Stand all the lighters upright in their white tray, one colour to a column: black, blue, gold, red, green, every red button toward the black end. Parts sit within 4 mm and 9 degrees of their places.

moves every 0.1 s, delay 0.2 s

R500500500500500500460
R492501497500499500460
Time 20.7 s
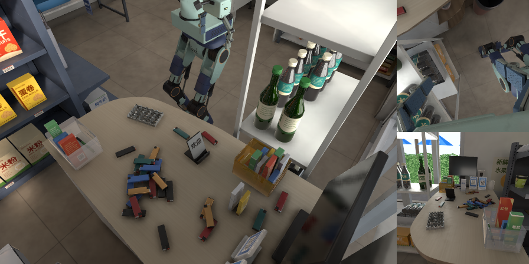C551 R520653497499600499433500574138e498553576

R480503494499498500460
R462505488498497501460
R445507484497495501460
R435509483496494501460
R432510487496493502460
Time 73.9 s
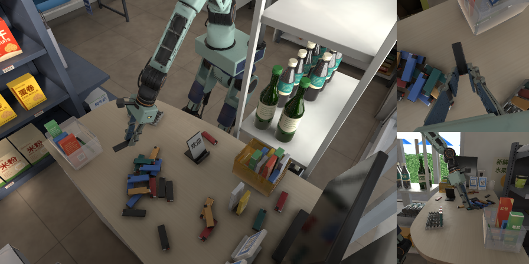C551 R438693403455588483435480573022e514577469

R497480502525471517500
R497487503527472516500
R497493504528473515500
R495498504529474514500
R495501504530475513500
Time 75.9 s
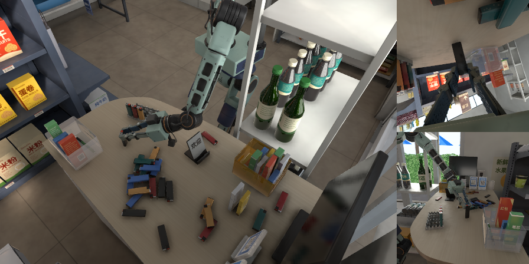C551 R433698407410542512486499401027e528604449

hold
hold
R498499500499500491500
R497498501498500482500
R494496503496501472500
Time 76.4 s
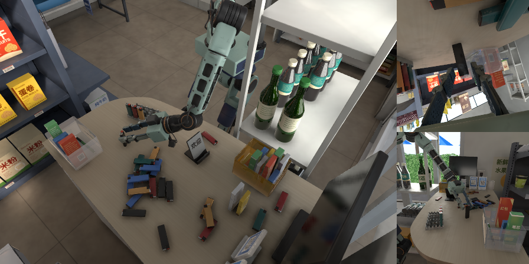C551 R434698407412547512486500401041e526602450

R494496502495501465500
R492495500495500463500
R492496500495500463500
R492497500495500462500
R491498500494500460500
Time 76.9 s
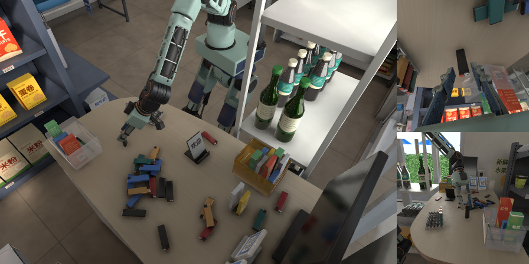C551 R430696408454589507485500401041e495586468

R491499500494500461500
R491500500494500464500
R494501501495500472500
R496502502497500482473
R500501501499500490500
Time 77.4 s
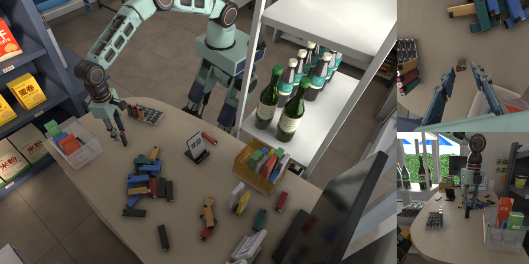C551 R425695409517599497486500401041e465606478

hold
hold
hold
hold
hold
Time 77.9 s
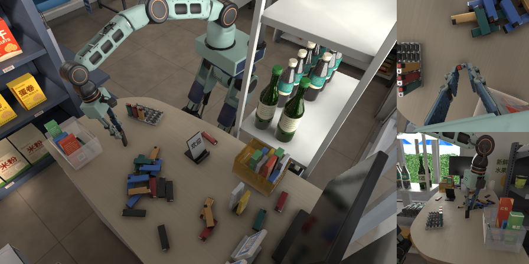C551 R425695409525597496486500401022e463613478

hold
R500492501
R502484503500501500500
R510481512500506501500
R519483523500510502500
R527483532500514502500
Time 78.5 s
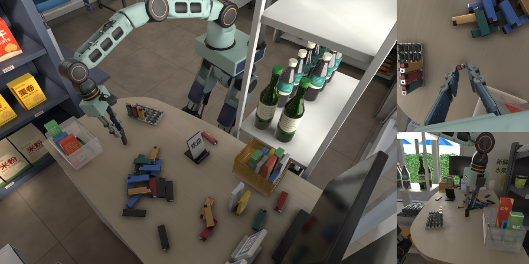C551 R426691410525597496484500401022e464605481

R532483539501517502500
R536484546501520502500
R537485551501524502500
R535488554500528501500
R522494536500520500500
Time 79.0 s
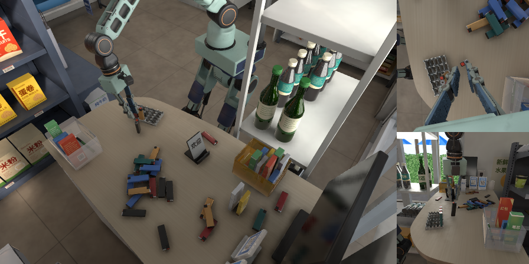C551 R443682430516598488454497411014e480571503

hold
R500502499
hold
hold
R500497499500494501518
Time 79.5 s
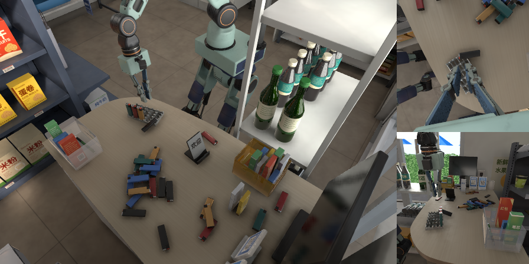C551 R450680442512598485435496424014e487564509

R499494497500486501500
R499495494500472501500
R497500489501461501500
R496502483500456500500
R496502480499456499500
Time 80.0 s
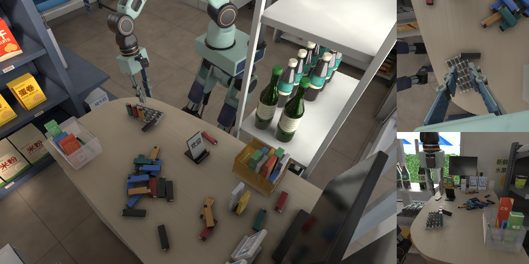C551 R450678440515598489461496408031e483567507

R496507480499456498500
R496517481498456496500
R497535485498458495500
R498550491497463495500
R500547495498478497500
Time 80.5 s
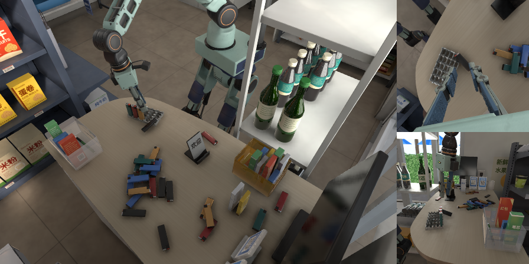C551 R447684430522597504543494410032e468585496

R500537498499492500500
R500523500499498501500
R500513501
R500506500
hold
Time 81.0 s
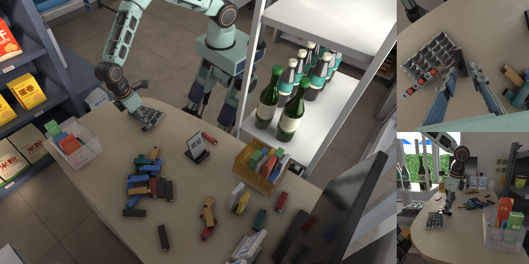C551 R447704428524597510567491426031e462596491

R500500500
hold
hold
R500502500
R500505500
R500506500499499500500
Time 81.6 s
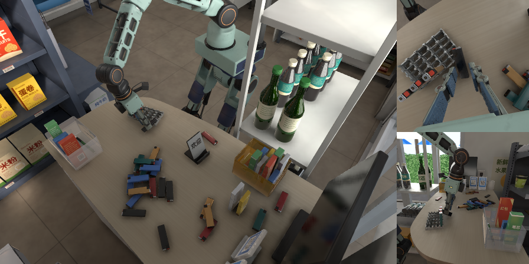C551 R447705428524597509566491426032e462596491

R500506500
R500505500
R500506500
R500505500
R500504500
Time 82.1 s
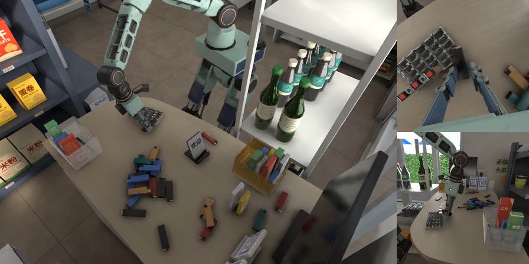C551 R447708428524597509567490426032e462597491

hold
hold
R499500500500500500482
hold
R500500500
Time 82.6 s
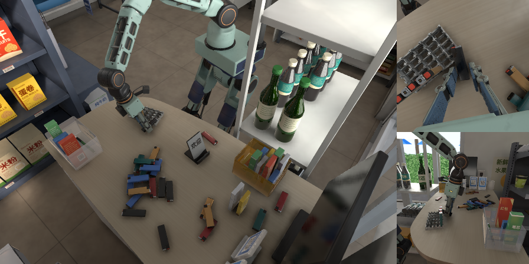C551 R447709428524597509567490426031e461598491

hold
hold
hold
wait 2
R500491500
R499482499500503501500
